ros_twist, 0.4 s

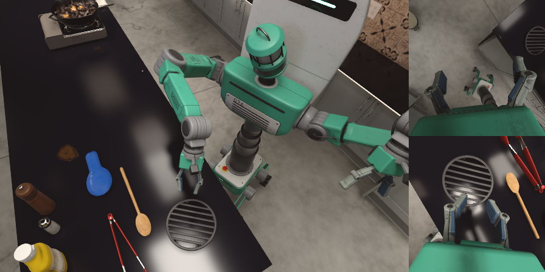R 619 56 132, 47 27 -84, 50 -87 0, 40. L 364 472 284, 42 2 -91, 60 -76 26, 116. Base. Camera 874 275 876, -50 -34 -80, -63 78 6

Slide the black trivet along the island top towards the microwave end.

right_twist: {linear: {x: -0.104, y: -0.058, z: 0.074}, angular: {x: -0.01, y: 0.01, z: 0.00}}
right_gripper: {position: 0.116}
left_twist: {linear: {x: -0.001, y: -0.001, z: 0.000}, angular: {x: 0.00, y: 0.00, z: 0.00}}
left_gripper: {position: 0.116}
cmd_vel: {linear: {x: 0.000, y: 0.000}, angular: {z: 0.000}}
